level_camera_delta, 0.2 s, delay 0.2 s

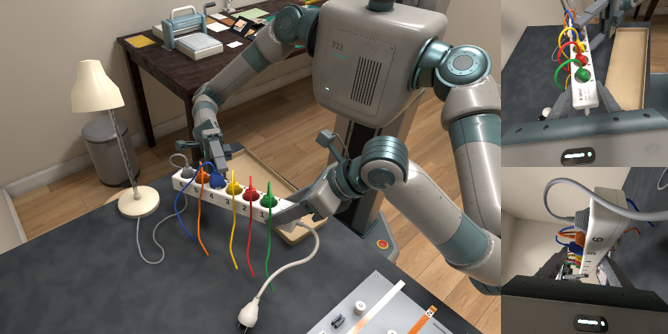R -59 564 573, 25 -14 -96, 5 99 -13, 83. L 63 562 486, -59 76 25, 51 12 85, 55. Camera 708, 0 66 75, 100 0 0

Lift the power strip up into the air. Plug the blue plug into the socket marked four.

R500502500500500500469 L500498500501500502490
